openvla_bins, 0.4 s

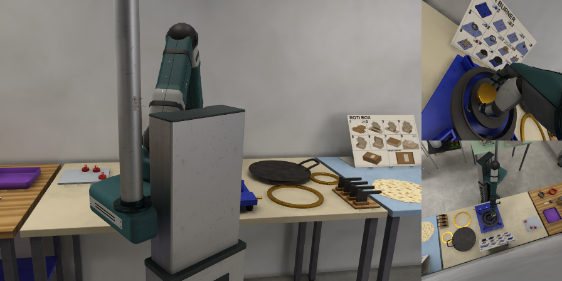R -60 83 1587, -3 97 25, 19 -24 95, 49, tips 15 13 124, 24 77 126, 6 77 125. Base. Camera 1464, 3 -97 -26

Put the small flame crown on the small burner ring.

159 134 147 127 139 132 91 129 128 128 128 128 128 128 128 128 128 128 128
